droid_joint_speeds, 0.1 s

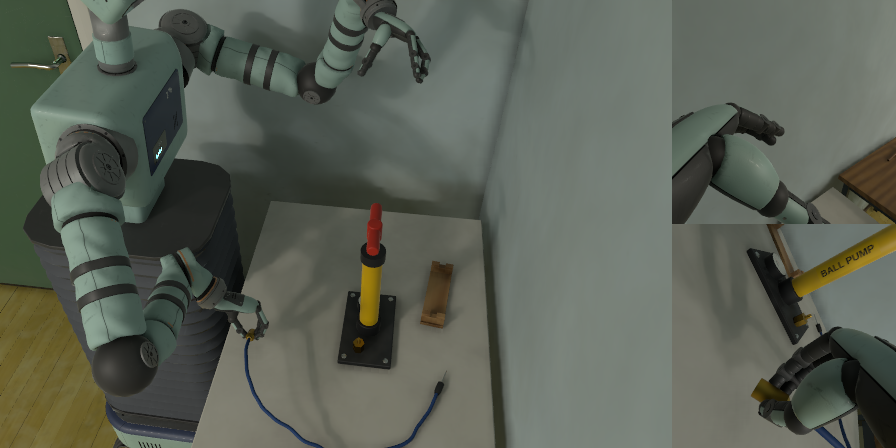R joints 38 61 -95 139 17 -107 124, 285 -214 794, 16 -21 -96, 98 18 12, 12, tips 13 26 104, 17 49 105, 4 51 105. L joints 76 13 1 94 91 -109 88, 523 -23 1300, -13 -80 -59, -94 28 -18, 81, tips 13 10 103, 18 -89 104, 3 -90 105. Torso joints 270. Base. Camera 555 -919 1799, -10 72 -69, 99 14 0

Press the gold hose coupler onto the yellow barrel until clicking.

[0.03, -0.47, 0.05, -0.20, 0.36, -1.01, -0.45, 1.00, 0.000, 0.000, 0.000, 0.000, 0.000, 0.000, 0.000, 0.000, 0.000, -0.01, 0.00, 0.00, 0.00, 0.00, 0.00, -0.01, 0.00, 0.000, 0.000, 0.000, 0.000, 0.000, 0.000, 0.000, 0.000, 0.000, 0.002, 0.000, 0.000, 0.00]
